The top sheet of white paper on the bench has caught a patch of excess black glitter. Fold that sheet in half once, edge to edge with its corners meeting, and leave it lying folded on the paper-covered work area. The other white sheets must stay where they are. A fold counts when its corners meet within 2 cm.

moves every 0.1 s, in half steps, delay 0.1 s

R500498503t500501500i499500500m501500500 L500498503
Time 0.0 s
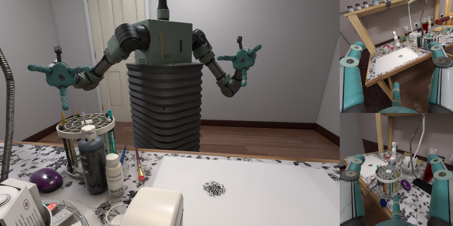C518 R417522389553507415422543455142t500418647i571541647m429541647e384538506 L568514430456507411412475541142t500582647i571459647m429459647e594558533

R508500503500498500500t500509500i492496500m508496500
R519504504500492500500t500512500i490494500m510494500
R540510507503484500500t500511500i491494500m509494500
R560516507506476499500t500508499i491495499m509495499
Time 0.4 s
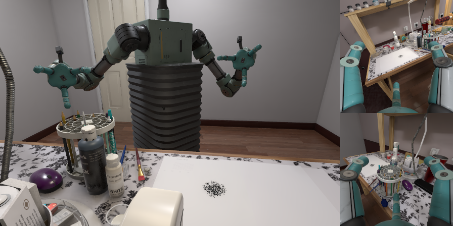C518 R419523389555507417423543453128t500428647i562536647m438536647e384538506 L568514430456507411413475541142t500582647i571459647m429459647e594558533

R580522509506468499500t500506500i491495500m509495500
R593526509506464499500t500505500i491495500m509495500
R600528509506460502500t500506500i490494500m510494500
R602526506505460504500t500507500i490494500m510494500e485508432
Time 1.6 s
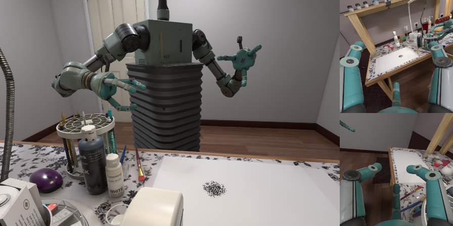C518 R476533387592527472464532412054t500459647i528516647m472516647e376533454 L568514430456507411412475541142t500582647i571459647m429459647e594558533

R590478462493478527500t500505500e516412340
R577484470496484522500t500507498i488493496m512493496
R567488477499488519500t500504500i499499500m501499500
R561492481501490518500t500508498i492495497m508495497
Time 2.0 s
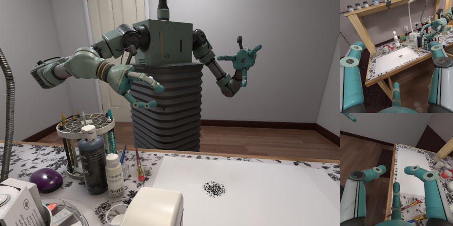C518 R491531381590539482471524407040t500467646i522513645m478513645e379521432 L568514430456507411412475541142t500582647i571459647m429459647e594558533

R553500485505494516500t500502501i505503502m495503502e539438417
R547512487508496516500e547492440
R543520492511498513500e556542457
R542518494509498512500e559552464
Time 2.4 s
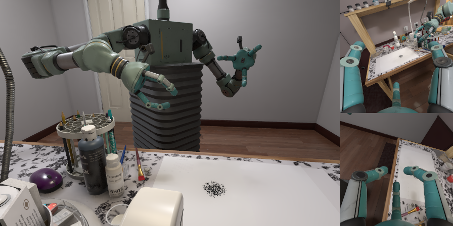C518 R501533377586550488473524407042t500470647i525514647m475514647e385509416 L568514430456507411412475541142t500582647i571459647m429459647e594558534

R538518498508498509500m499501500
R527512500505500506500
R513508502504500505500
R503500502
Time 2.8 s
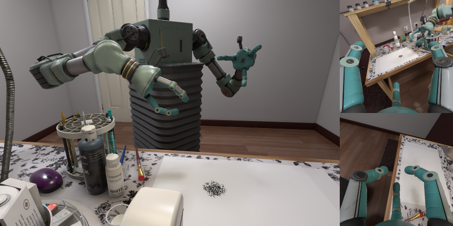C518 R507537376583555491472528408044t500470647i526515647m474515647e394517410 L568514430456507411412475541142t500582647i571459647m429459647e594557534

R500496503
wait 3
R499496504
hold
R499494504
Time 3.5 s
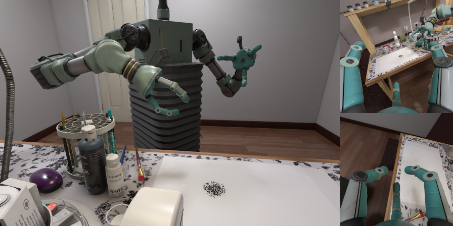C518 R507537377583556491472528408044t500470647i526515647m474515647e395517410 L568514430456507411413475541142t500582647i571459647m429459647e594557534

hold
hold
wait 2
R502500501
R504504498496500502500
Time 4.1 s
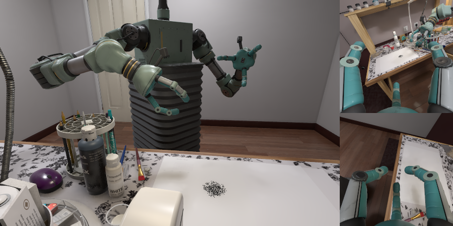C518 R507536377583556491472528408044t500470647i526515647m474515647e395517410 L568514430456507411413475541142t500582647i571459647m429459647e594557534

R509512494492498504500e513508492
R513520489488496506500e519506487
R519528484484494508500e525508483
R524534481479492512500e533510479
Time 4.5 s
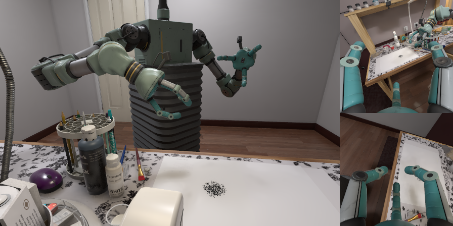C518 R509541374581558489473521406044t500470647i526515647m474515647e398518408 L568514430456507411413475541142t500582647i571459647m429459647e594558534

R531540478475490514500e539508474
R533542475470488518500e543506472
R536546472467486521500e548502468
R537544470463484523500e552498466
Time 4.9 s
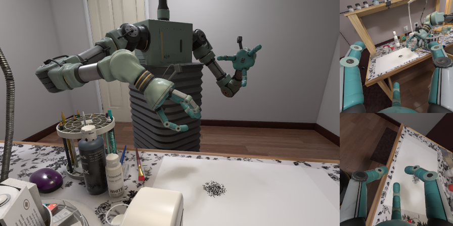C518 R515548370576563485478503402044t500470647i526515647m474515647e403519404 L568514430456507411413475541142t500582647i571459647m429459647e594558534

R538542468459482525500e556492464
R538538466458482526500e558490465
R534534463457480528500e558482465
R531528461454480528500e556478467
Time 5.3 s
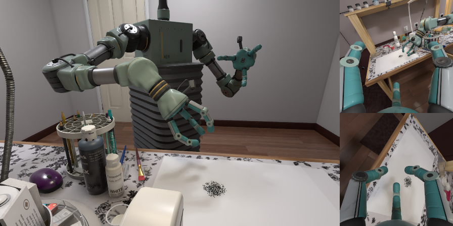C518 R522557363567570476492475403044t500470647i526515647m474515647e413518398 L568514430456507411412475541142t500582647i571459647m429459647e594558534

R527520460454480528500e554472467
R522512459457482528500e549472471
R518504461461482526500e546472474
R514500463462484524500e538470478
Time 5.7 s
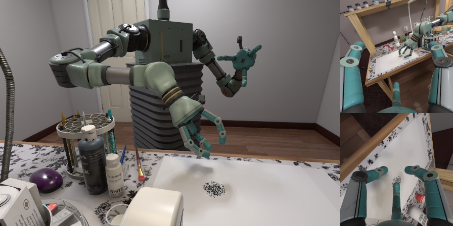C518 R526561354558573464511449415044t500470647i526515647m474515647e423513392 L568514430456507411413475541142t500582647i571459647m429459647e594558534

R510496465467486521500e536472482
R506494472473490517500e527480487
R503492480482492511500e522486491
R503494490490494507500
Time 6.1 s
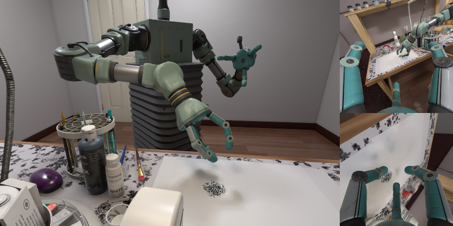C518 R528561347552572453527435429044t500470647i526515647m474515647e429507388 L568514430456507411413475541142t500582647i571459647m429459647e594558534

R501496496495498504500
hold
hold
hold
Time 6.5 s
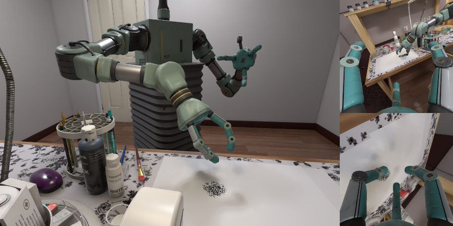C518 R528561346551571452528433431044t500470647i526515647m474515647e430507388 L568514430456507411413475541142t500582647i571459647m429459647e594558534

R498506503
R498514503
R495522504
R495524504
R494526505
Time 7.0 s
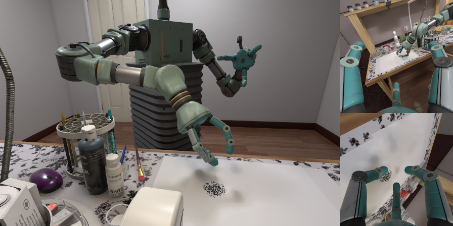C518 R528564346551571452528433431044t500470647i526515647m474515647e430508388 L568514430456507411413475541142t500582647i571459647m429459647e594557534

R495524504
R495522504
R496520505
R499512514
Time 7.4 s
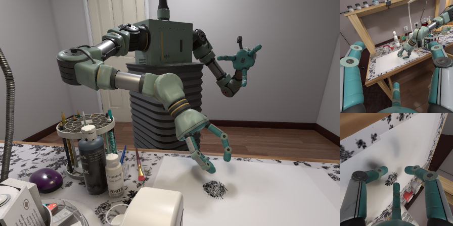C518 R527569347551572452528434431044t500470647i526515647m474515647e430511389 L568514430456507411413475541142t500582647i571459647m429459647e594557534

R502504524
R506502536t500496501
R508500546t500495501
R508500553t500494502
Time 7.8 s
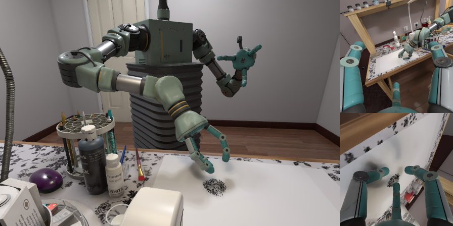C518 R527570350551571452528433431042t500474646i526515647m474515647e429513390 L568514430456507411413475541142t500582647i571459647m429459647e594557534

R510500554t500493502
R510500554t500493502
R510502554t500493502e513508499
R508502546t500492502
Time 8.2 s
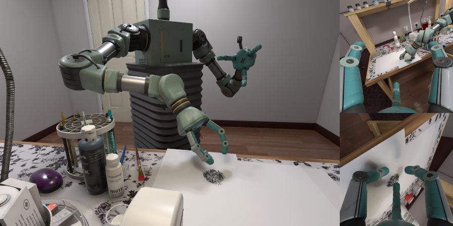C518 R529570359551571452528433431042t500473646i526515647m474515647e430515390 L568514430456507411413475541142t500582647i571459647m429459647e594557534

R506502536
R503502522t500491502
R501502513
Rt500491502
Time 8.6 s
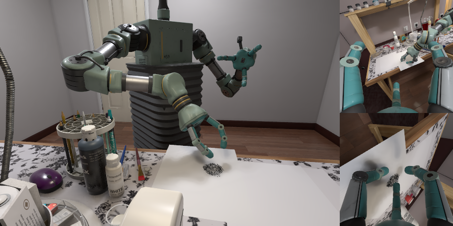C518 R530570366551571452528433431043t500472646i526515647m474515647e431516390 L568514430456507411413475541142t500582647i571459647m429459647e594558534

Rt500491502
Rt500490502
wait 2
R499490504
R498478509499500502500t500490503
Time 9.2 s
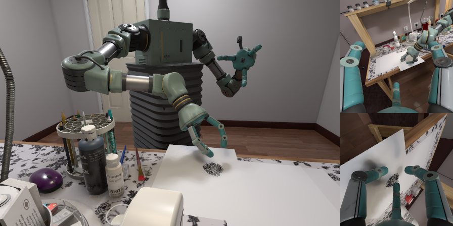C518 R530570366551571452528433431044t500471646i526515647m474515647e431516390 L568514430456507411413475541142t500582647i571459647m429459647e594558534

R493474530490500503500
R487480555482500504500t500496501
R484490573475502504500t500505499
R483496577474502505500t500508498
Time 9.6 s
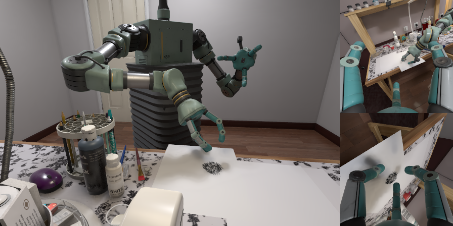C518 R529566372550569447530429436050t500461649i526515647m474515647e431518391 L568514430456507411413475541142t500582647i571459647m429459647e594558534

R485498571475502504500
R488500561478502503500t500504499e522540514
R492512541e516532512
R498524523494500501500
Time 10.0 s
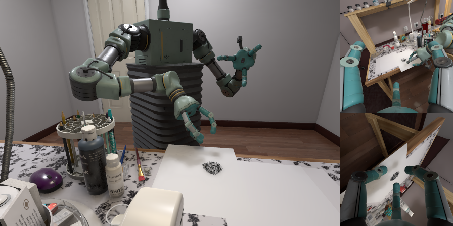C518 R526566383547562437531421446045t500469647i526515647m474515647e434525394 L568514430456507411413475541142t500582647i571459647m429459647e594557534

R498538509
R500540500
R495532489
R494518481
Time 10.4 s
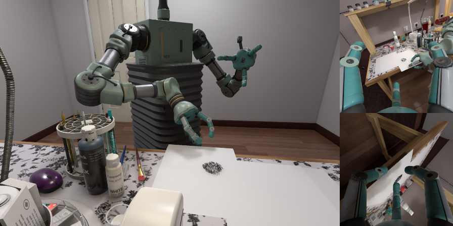C518 R526573386547560436531420448045t500469647i526515647m474515647e434529396 L568514430456507411413475541142t500582647i571459647m429459647e594558534

R493504472
R494496471
R495490476
R495486484
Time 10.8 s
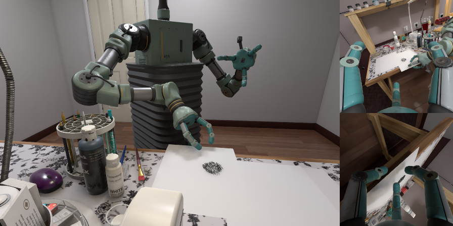C518 R525575381547560436531420448045t500469647i526515647m474515647e432528395 L568514430456507411413475541142t500582647i571459647m429459647e594558534

R497480490e499482492
R499478494e502482491
R500484497
hold
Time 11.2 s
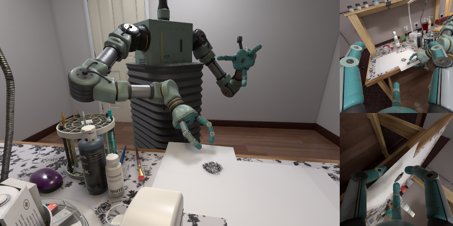C518 R524572378547560436531420448045t500469647i526515647m474515647e431524394 L568514430456507411413475541142t500582647i571459647m429459647e594557534

R499496502
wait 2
Rt500513500i511506500m509495500
Rt500509503i514508501m507496502
Rt500510503i514508501m507496502
